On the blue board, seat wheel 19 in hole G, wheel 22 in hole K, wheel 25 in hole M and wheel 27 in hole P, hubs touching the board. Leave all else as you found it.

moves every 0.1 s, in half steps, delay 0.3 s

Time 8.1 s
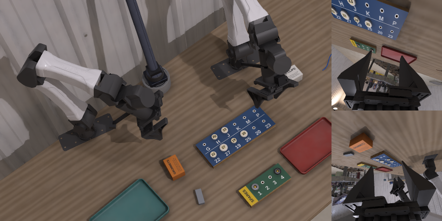C558 R456883466559580507485502599075 L543882485512586451584517551075

hold
R498500493500504500500 L498500499500506494500
R495500482500508500500 L492500498498516485500
R487500460500518500500 L488502492499532470500
R476502436500528500500 L485502487498550451500
R461502415500538500500 L487508481503566434500
R450500403500546500500 L494512473510580417460
R439498398500550500500 L501512463518590405460
R431496397500552500500 L507506456523594398462
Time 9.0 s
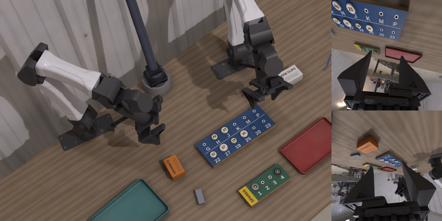C558 R453884458560580500497502600075 L539882484514585449594504533075

R425498404500550500500 L505500456529598396500
R424498414502546501500 L500494460538602396500
R431498433500538500500 L492490464545604401500
R443498453502528499500 L487490467551604402500
R462498474501516498500 L480490463554604406500
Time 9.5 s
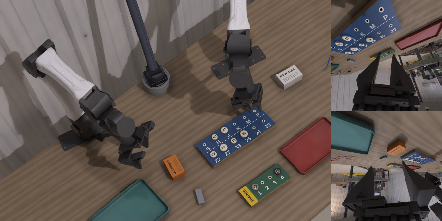C558 R440883436555580477535503594075 L533884477527580447583452470031

L475490459558604407500
L471494458561604410500
R496498507 L467498459565606411500
L462506459568606414500
L458512460571608417500
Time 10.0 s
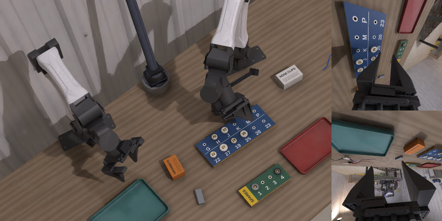C558 R434883431552580471545503589075 L527886472536580452526442423031

L456518458568604422500
L456518453559598430500
L463514455547580443500
L472510460531558459500
L481504467
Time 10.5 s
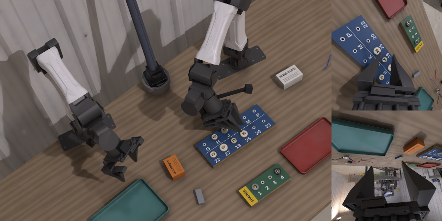C558 R434883431553580471544503590075 L519892466545579459451484414031

hold
L489494480
hold
hold
L496504493501504496500
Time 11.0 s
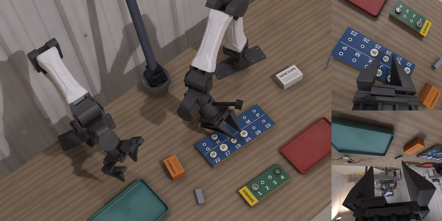C558 R434883431553580471544503590075 L517893463547578460435500424031

L502522501504504495500
L501538502506506495500
L497550503508510494500
L493558502508512494500
L487556496506514495500
L486546490498510499500
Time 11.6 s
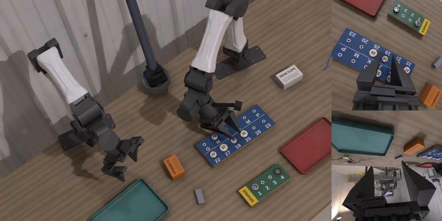C558 R434883431553580471544503590075 L517896463547578460434501425031

L490536486493504502500
L496528493495500503500
L504522501500498500500
L506518506505498497500
L507516511
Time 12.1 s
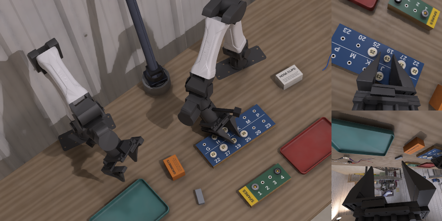C558 R434883431553580471544503590075 L516903463547578459431503427031

hold
hold
L505512510505500497484
hold
hold
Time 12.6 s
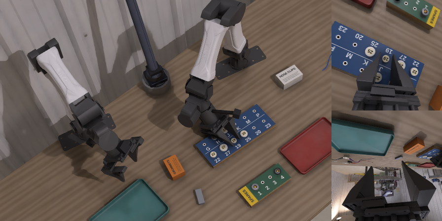C558 R434883431553580471544503590075 L516904462547578459432503427031

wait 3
L499492502500500500500
L495474496495500503500
L493462496
L495454496
L499442496495498503500
L501440496
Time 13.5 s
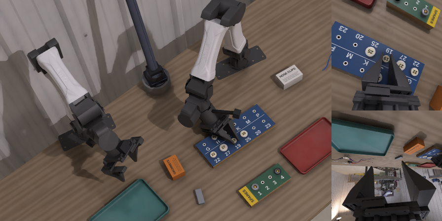C558 R434883431553580471544503590075 L516903462547578458431502427018

L491448502498502501500
L477460506502506499500
L454482507502512499500
L429498501502516499500
L406502499500518500500
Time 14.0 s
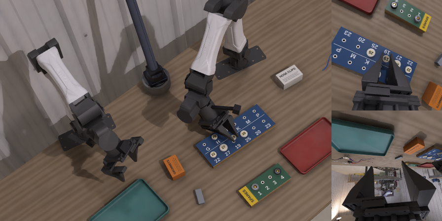C558 R434883431553580471544503590075 L515896462546578457431501428018

L395504495499520502500
L392504492498518506500
L400506491495516509500
L427518492495510511500
L452534498498506508500
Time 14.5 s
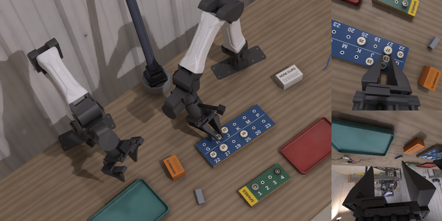C558 R434883431553580471544503590075 L497895462539578451421501439018

L479536502502504501500
L496532505506502494500
L504526507
hold
hold
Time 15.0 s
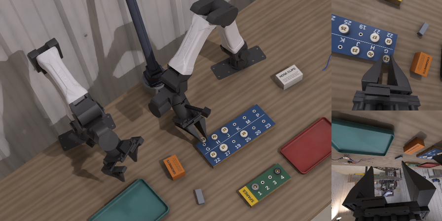C558 R434883431553580471544503590075 L490898461535578449418499442018

hold
L507508496498500493500
L510504488493498489500
L511508493495498490500
L507514498500498492500
L506514502
hold
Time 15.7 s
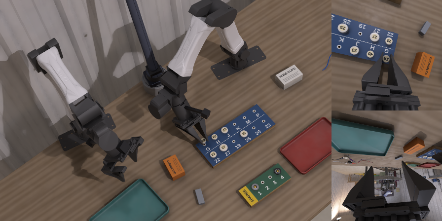C558 R434883431553580471544503590075 L490899461537577448419501442018

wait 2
L504506499499500496500
L504504495497500495500
L504510499499500496500
L506518502504500495500
L507524504506500494500
L506528506
L503522503508502500500
L501516502508502507500
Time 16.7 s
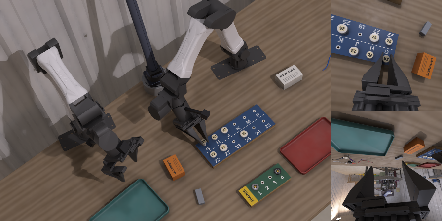C558 R434883431553580471544503590075 L491900461538577449419502442018

L506524502507502504500
L510532501506498500500
L510532501503498497500
hold
hold
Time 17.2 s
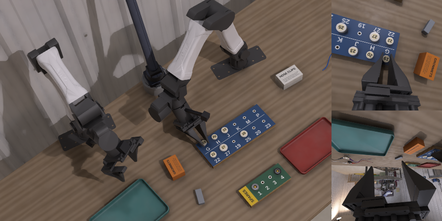C558 R434883431553580471544503590075 L491902461538578450419502442018

L510516503
L510516503503498497511
hold
hold
hold
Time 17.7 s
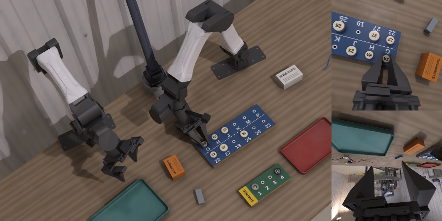C558 R434883431553580471544503590075 L491903460538578451419503442018

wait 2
L505478497498498501500
L502446492495498503505
L509434492498498501500
L516430490501498498500
L521452471497496497500
L531484453496496493500
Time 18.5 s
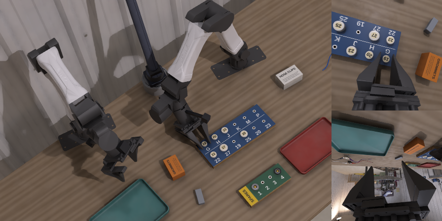C558 R434883431553580471544503590075 L492902461539578451419504442034

L536500442495496490500
L534506435
L526516447497502491500
L519522466498504491500
L510522480498502493500
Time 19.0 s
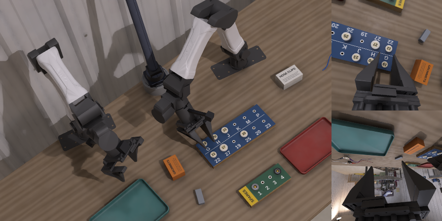C558 R434883431553580471544503590075 L497897455542577452422504438034

L507522490497500495500
L507520496
L508516500499498498500
hold
hold
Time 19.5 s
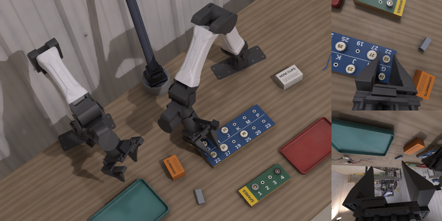C558 R434883431553580471544503590075 L499900450542576451421504438034

L502528507504500499500
L497540510506502502500
L494542506504502501500
L494538500499500502500
L498528501500500500500
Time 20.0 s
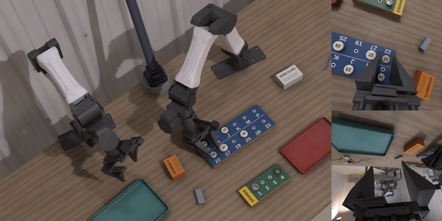C558 R434883431553580471544503590075 L499901451542576450421503438034

L503520505502500499500
hold
L508516509506500495500
L506516508
hold
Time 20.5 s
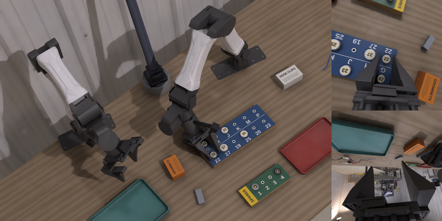C558 R434883431553580471544503590075 L498903451542576450421503439034

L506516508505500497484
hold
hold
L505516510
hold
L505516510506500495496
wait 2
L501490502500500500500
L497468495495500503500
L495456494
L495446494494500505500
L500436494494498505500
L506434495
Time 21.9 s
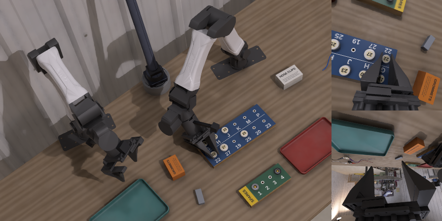C558 R434883431553580471544503590075 L498903450542576450421502439021

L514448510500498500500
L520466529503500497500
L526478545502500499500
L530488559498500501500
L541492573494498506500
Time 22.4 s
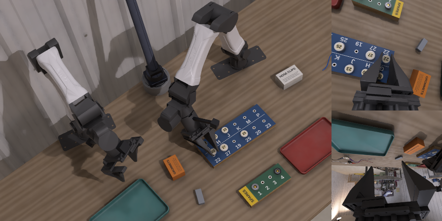C558 R434883431553580471544503590075 L499895451541576449421501438022

L547492579489498509500
L555492588
L561496594491496508500
L557502588
L547508573494496505500
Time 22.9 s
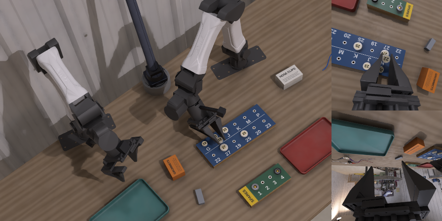C558 R434883431553580471544503590075 L506895462541576449421501438021

L531514549492496506500
L518518529491496508500
L511524520498498501500
L505528516506500495500
L502522513506502494500
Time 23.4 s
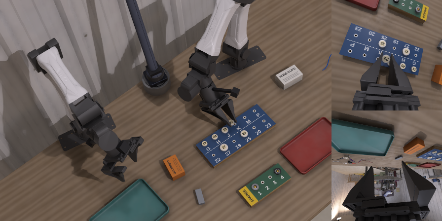C558 R434883431553580471544503590075 L516897477540576448422498437021

hold
L505514510
L506510506503500497500
L505508506
L505506504
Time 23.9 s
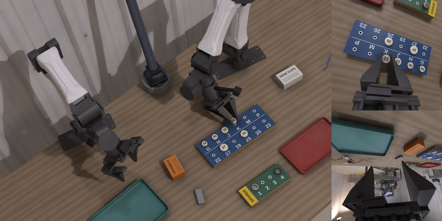C558 R434883431553580471544503590075 L516899479540576449422500438021

L507500498497498495500
L509496492494496494500
L508500494495496494500
L507504498499496496500
L506504502
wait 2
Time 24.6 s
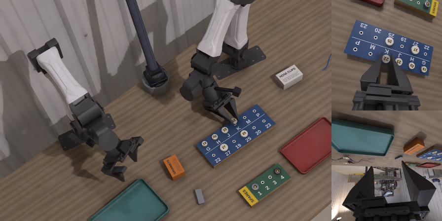C558 R434883431553580471544503590075 L517900478542576450422501437021

L504490493493498496500
L503480489487498494500
L502484492491498495500
L499490496494500498500
L498496499498500499500
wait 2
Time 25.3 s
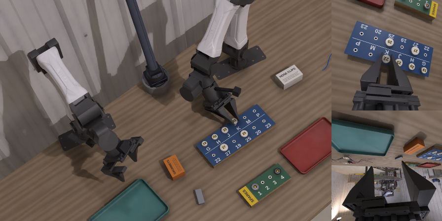C558 R434883431553580471544503590075 L517899478543574448422501437021

L499500498
L499504498
L500508500503500497500
L501514502506500495500
L505518504508500494500
L505518504508500494500
L501518502506502502500
L499520502506504508500
L501524502504502507500
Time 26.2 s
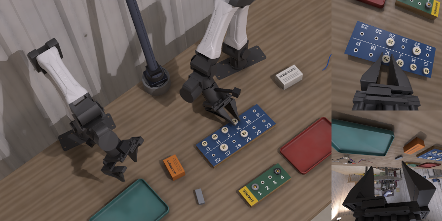C558 R434883431553580471544503590075 L518901478544575450422504437021

L508526502501498504500
hold
hold
hold
L506510502
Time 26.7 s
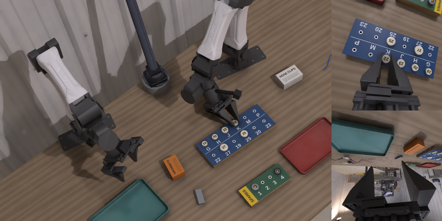C558 R434883431553580471544503590075 L518903478543576450422503437021

L506510502501498498511
hold
hold
hold
hold
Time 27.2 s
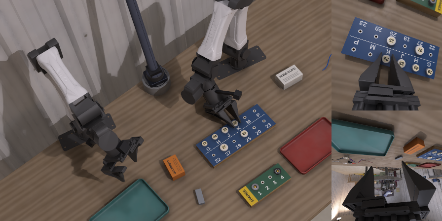C558 R434883431553580471544503590075 L518904478543576450422503437032

hold
L502476499498498501500
L500450494495498503505
L506442500502498501500
L510444501506496500500
L514468488506492500500
L520494475508488502500
L528508464510484503500
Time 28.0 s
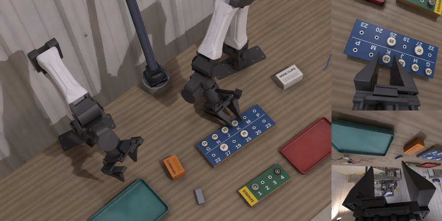C558 R434883431553580471544503590075 L518899478542575450423501437037

L532514455511482503500
L528510456511484505500
L522508463508486507500
L514518475506490506500
L508530486505492506500
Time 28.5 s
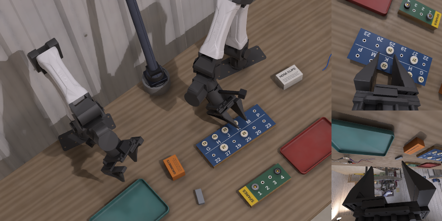C558 R434883431553580471544503590075 L524897472548577458431504428037

L505532491503496503500
L501524490498498501500
hold
hold
L502510499
